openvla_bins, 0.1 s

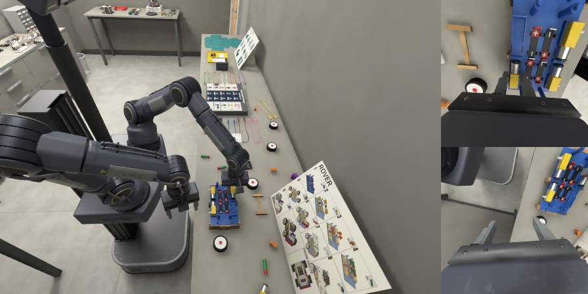R -131 222 704, -4 70 71, 93 -23 28, 80. L 56 200 918, -4 70 71, -100 1 -6, 26. Base. Camera 853, 4 -70 -71

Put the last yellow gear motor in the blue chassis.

131 130 127 128 128 128 184 128 125 125 128 128 128 75 128 128 128
